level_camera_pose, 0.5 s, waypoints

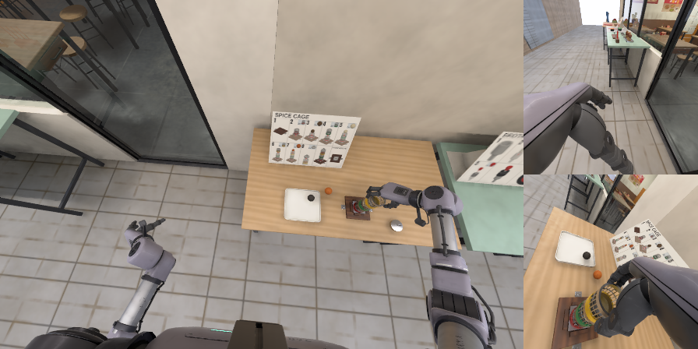R 506 776 180, 1 100 0, -78 1 62, 63, tips 15 8 125, 24 86 125, 5 86 125, -11 40 66, -27 38 59. L -465 765 83, -1 82 58, 98 -10 15, 96, tips 15 12 123, 26 -105 124, 5 -106 125, -16 -106 122, -40 -102 103. Base. Camera 963, 0 93 36, 100 0 0
R626694295501600500422501562063t500500500i500500500m500500500r500500500l500500500 L384691271499582558598490515096t500500500i500500500m500500500r500500500l500500500 B500500500

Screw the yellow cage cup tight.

R626693295500600500401500490063r500500499l500500499
